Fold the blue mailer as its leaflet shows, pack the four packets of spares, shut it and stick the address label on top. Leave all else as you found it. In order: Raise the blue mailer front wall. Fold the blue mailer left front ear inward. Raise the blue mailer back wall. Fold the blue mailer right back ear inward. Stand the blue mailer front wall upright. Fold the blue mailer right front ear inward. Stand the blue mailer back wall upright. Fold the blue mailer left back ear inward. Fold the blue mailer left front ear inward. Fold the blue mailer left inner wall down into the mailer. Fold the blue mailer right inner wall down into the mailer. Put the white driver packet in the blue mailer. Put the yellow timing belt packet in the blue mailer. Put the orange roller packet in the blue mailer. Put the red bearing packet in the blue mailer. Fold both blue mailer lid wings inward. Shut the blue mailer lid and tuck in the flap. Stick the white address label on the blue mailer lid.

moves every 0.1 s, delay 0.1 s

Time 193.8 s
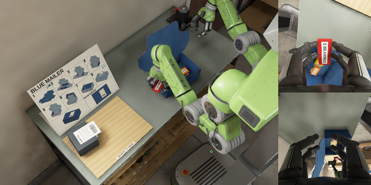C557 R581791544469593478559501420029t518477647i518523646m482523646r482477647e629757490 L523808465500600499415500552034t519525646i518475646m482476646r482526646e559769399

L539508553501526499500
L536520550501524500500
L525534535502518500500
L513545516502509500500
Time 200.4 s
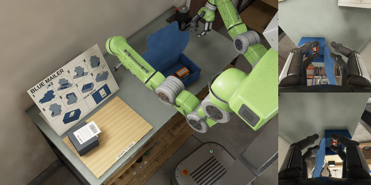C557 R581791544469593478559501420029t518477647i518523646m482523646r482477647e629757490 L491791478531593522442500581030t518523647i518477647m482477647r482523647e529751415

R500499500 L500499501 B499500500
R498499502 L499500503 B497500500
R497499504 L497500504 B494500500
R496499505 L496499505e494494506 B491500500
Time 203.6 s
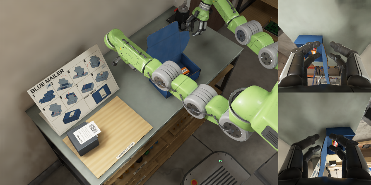C557 R574792545472593474559495419025t518479647i518520646m482520646r482480646e627742492 L490792487534592517444505583025t518521647i518480646m482480646r482520646e524730421

R481499482t500503500i500498500m500498500r500503500 L526500512t500496500i500503500m500502500r500497500e513522507
R484498484t500503501i500497501m500498501r500502501 L522498510t500497499i500504499m500504499r500496499e510514506
R491499489t500501500i500499500m500499500r500501500 L514499504t500490497i500514495m500514495r500486495
Rt500509497i500487496m500487496r500514495 L508499501t500498501i500501501m500500501r500499501
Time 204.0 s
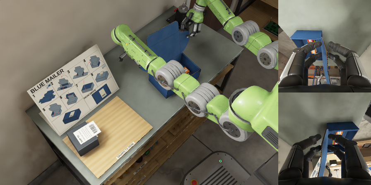C557 R566792540473593474559495419017t518484646i518517646m482516646r482485646e622742490 L498792493533593517444505583016t518517646i518484646m482485646r482516646e529735424

Rt500501500i500501500m500500501r500501500 Lt500495499i500506498m500505498r500494498
Rt500501500i500499500m500499500r500501500 Lt500493497i500511495m500509496r500489495
Rt500504499i500493498m500494498r500507498 Lt500484493i500522489m500521490r500478489
Rt500515493i500478490m500479489r500521489 Lt500482490i500526485m500525486r500474485
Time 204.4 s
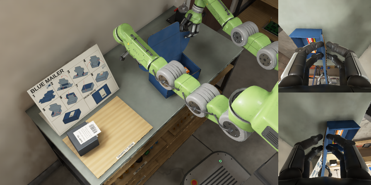C557 R564792539473593474559495419010t518488646i518514645m482512646r482489645e622742489 L500792494534593517444505583002t518509644i518491644m482492643r482509644e530736424

Rt500521489i500471484m500471483r500529483 Lt500484492i500525486r500474485
Rt500516491m500476486
Ri500477486
hold
hold
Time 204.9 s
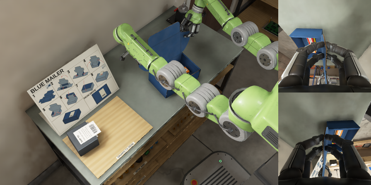C557 R564792539473593474559495419000t518494643i518507643m482505643r482493644e622742489 L500792494534593517444505583000t518507644i518494643m482494643r482507643e530736424

hold
R505498493501507501500 L506499492501493500500
R508498487501514501500e510533484 L510499487501486501500e512542483
R511499483502517501500e512538481 L513500484501483501500e516546482
R510499482502518501500 L514500484502483501500
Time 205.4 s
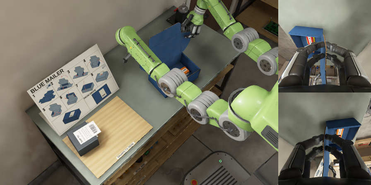C557 R566791537469593480548497412000t518494643i518507643m482506643r482493644e624749486 L502791491530593522434503575000t518507644i518494643m482494643r482507643e533745421

R510500480501523501500 L516501483502477501500
R511500476501531501500 L519501482501469501500
R508500476501536501500 L521501484501463500500
R504500478500538501500 L520501489501462499500
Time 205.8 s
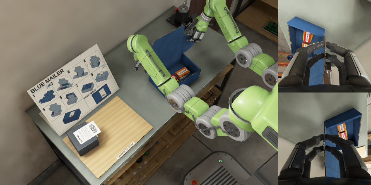C557 R570791529463593496513501401000t518494643i518507643m482507643r482494644e630763474 L507791485516593533412499547000t518507644i518494643m482493643r482506643e542761411

R499500482499538500500 L519501495500462499500
R495500484499538500500 L518501499500462498500
R492500485499537500500i500478488m500475485r500524486 L517501502500461498500t500484491i500523487m500525485r500476486
R491501485499537501500 L518501503501461499500
